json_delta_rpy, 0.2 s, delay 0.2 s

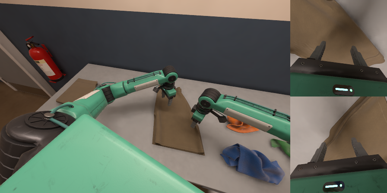R 542 -49 870, 3 -6 -100, -98 18 -4, 70. L 589 163 880, 0 -6 -100, 59 81 -5, 70. Base. Head 32 49. Camera 123 42 1445, 56 34 -75, 52 -85 0

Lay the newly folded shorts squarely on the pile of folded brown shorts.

{"right": {"position": {"x": 5.4, "y": 9.8, "z": -0.1}, "rotation": {"roll": 0.4, "pitch": 0.9, "yaw": 6.6}}, "left": {"position": {"x": -20.3, "y": 3.7, "z": -0.4}, "rotation": {"roll": 0.9, "pitch": -0.1, "yaw": -7.0}}}
